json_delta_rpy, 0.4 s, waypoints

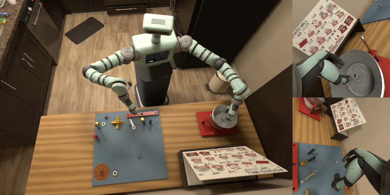R 508 -294 287, 3 -14 -99, 91 42 -3, 28, tips 13 12 90, 13 67 92, 5 36 62. L 673 331 193, 1 -1 -100, -90 43 -2, 33, tips 13 -17 105, 18 -63 106, 4 -62 105. Base. Camera 870 -276 1207, -42 10 -90, 25 97 -1

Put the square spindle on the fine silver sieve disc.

{"right": {"position": {"x": 0.3, "y": -0.9, "z": -0.4}, "rotation": {"roll": 0.2, "pitch": -0.1, "yaw": 0.1}, "grip": 0.35, "thumb": {"thumb_x": -0.4, "thumb_y": -0.5, "thumb_z": 0.1}, "index": {"index_x": -0.2, "index_y": 0.0, "index_z": -0.1}, "middle": {"middle_x": 0.0, "middle_y": 0.2, "middle_z": -0.3}}, "left": {"position": {"x": 0.1, "y": 0.1, "z": 49.7}, "grip": 0.42, "thumb": {"thumb_x": -0.7, "thumb_y": 0.2, "thumb_z": 0.0}, "index": {"index_x": 0.0, "index_y": -0.4, "index_z": -0.1}, "middle": {"middle_x": 0.0, "middle_y": -0.1, "middle_z": 0.0}}, "base": {"forward": -0.1, "left": 0.2, "turn_left": 0.0}}
